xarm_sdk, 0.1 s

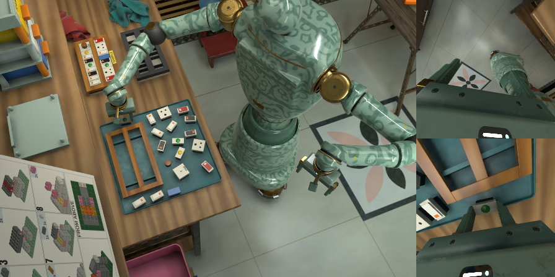R 579 -380 799, 1 -2 -100, 85 -53 1, 48. L 329 379 987, 0 0 -100, 0 -100 0, 110. Base. Camera 929 444 2214, -34 -32 -89, -70 72 1
right.set_servo_cartesian([578.7, -379.7, 798.9, 179.2, 0.7, 58.2])
right.set_gripper_position(369)
left.set_servo_cartesian([329.5, 378.6, 986.9, 180.0, 0.2, 0.0])
left.set_gripper_position(850)
base.move(0.0, 0.0, 0.0)

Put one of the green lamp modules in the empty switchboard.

right.set_servo_cartesian([578.9, -379.7, 803.7, 179.2, 0.7, 58.2])
right.set_gripper_position(287)
left.set_servo_cartesian([329.3, 378.5, 987.0, 180.0, 0.2, 0.0])
base.move(0.0, -0.1, 0.0)
